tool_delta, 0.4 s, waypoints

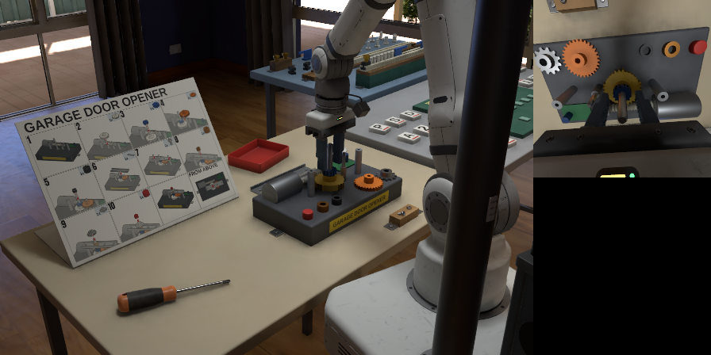R 125 531 1162, 0 100 0, -73 0 -68, 40. Base. Camera 645, -1 44 90, 100 3 0

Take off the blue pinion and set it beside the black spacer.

R500500516500499500500
